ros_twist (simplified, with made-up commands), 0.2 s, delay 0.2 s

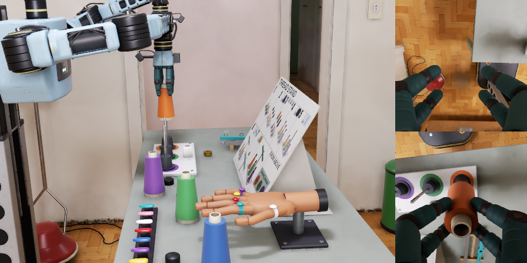R 418 88 209, 0 -1 -100, 11 99 -1, 21, tips 19 -18 130, 19 19 130, -19 18 130, -19 -18 130. L 408 421 310, 0 0 -100, 0 -100 0, 50, tips 19 33 131, 19 -33 131, -19 -33 131, -19 33 131. Base. Camera 443 -1504 510, 5 96 -27, 100 -6 -3

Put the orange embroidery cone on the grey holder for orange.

right_twist: {linear: {x: 0.001, y: -0.001, z: -0.112}, angular: {x: 0.00, y: 0.00, z: 0.00}}
right_gripper: {position: 0.006}
right_thumb: {thumb_x: 0.000, thumb_y: 0.000, thumb_z: 0.000}
right_index: {index_x: 0.000, index_y: 0.000, index_z: 0.000}
right_middle: {middle_x: 0.000, middle_y: 0.000, middle_z: 0.000}
right_ring: {ring_x: 0.000, ring_y: 0.000, ring_z: 0.000}
left_twist: {linear: {x: 0.000, y: 0.000, z: 0.000}, angular: {x: 0.00, y: 0.00, z: 0.00}}
left_gripper: {position: 0.050}
left_thumb: {thumb_x: 0.000, thumb_y: 0.000, thumb_z: 0.000}
left_index: {index_x: 0.000, index_y: 0.000, index_z: 0.000}
left_middle: {middle_x: 0.000, middle_y: 0.000, middle_z: 0.000}
left_ring: {ring_x: 0.000, ring_y: 0.000, ring_z: 0.000}
cmd_vel: {linear: {x: 0.000, y: 0.000}, angular: {z: 0.00}}
